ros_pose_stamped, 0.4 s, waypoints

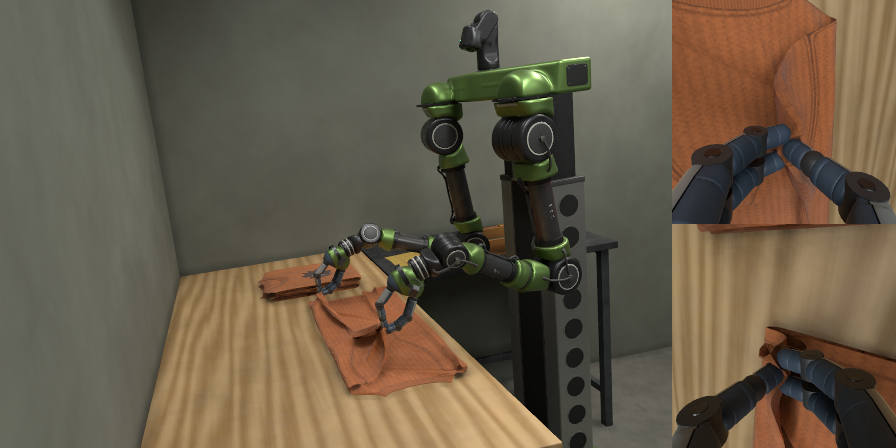R 515 -299 52, 53 -5 -84, -84 -12 -52, 0, tips 0 -9 145, 12 3 147, -12 3 146. L 488 216 98, 48 -5 -88, 85 -24 48, 0, tips 0 8 145, 12 -4 147, -12 -5 147. Base. Camera 958 1497 646, -27 -94 -20, -95 30 -12
right_pose: {position: {x: 0.5151, y: -0.2986, z: 0.0522}, orientation: {x: -0.714, y: 0.642, z: -0.225, w: 0.165}}
right_gripper: {position: 0.0000}
right_thumb: {thumb_x: 0.0000, thumb_y: -0.0086, thumb_z: 0.1454}
right_index: {index_x: 0.0115, index_y: 0.0031, index_z: 0.1465}
right_middle: {middle_x: -0.0115, middle_y: 0.0028, middle_z: 0.1458}
left_pose: {position: {x: 0.4878, y: 0.2156, z: 0.0983}, orientation: {x: 0.766, y: 0.593, z: 0.180, w: 0.171}}
left_gripper: {position: 0.0000}
left_thumb: {thumb_x: 0.0000, thumb_y: 0.0076, thumb_z: 0.1453}
left_index: {index_x: 0.0115, index_y: -0.0036, index_z: 0.1467}
left_middle: {middle_x: -0.0115, middle_y: -0.0045, middle_z: 0.1470}
base: {forward: 0.0000, left: 0.0000, turn_left: 0.000}

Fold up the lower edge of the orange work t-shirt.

right_pose: {position: {x: 0.5056, y: -0.2979, z: 0.0387}, orientation: {x: -0.709, y: 0.638, z: -0.241, w: 0.176}}
right_thumb: {thumb_x: 0.0000, thumb_y: 0.0261, thumb_z: 0.1216}
right_index: {index_x: 0.0115, index_y: -0.0234, index_z: 0.1297}
right_middle: {middle_x: -0.0115, middle_y: -0.0224, middle_z: 0.1300}
left_pose: {position: {x: 0.4603, y: 0.2190, z: 0.0597}, orientation: {x: 0.763, y: 0.590, z: 0.191, w: 0.182}}
left_thumb: {thumb_x: 0.0000, thumb_y: -0.0263, thumb_z: 0.1219}
left_index: {index_x: 0.0115, index_y: 0.0224, index_z: 0.1302}
left_middle: {middle_x: -0.0115, middle_y: 0.0230, middle_z: 0.1305}
